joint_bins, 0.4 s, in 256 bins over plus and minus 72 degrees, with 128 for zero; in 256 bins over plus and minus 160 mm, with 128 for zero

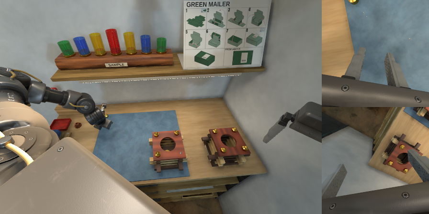R joints 146 20 -125 126 -49 35 -156, 403 -156 468, 0 0 -100, 19 98 0, 110. L joints 75 81 -121 109 -38 -39 -60, 355 598 93, 26 32 -91, 23 -94 -26, 36. Torso joints 929. Base. Head 32 46. Camera 118 43 766, 59 37 -72, 53 -85 0

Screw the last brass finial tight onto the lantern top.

128 128 128 128 128 128 128 255 121 122 131 102 145 139 140 82 128 128 128 128 128 128
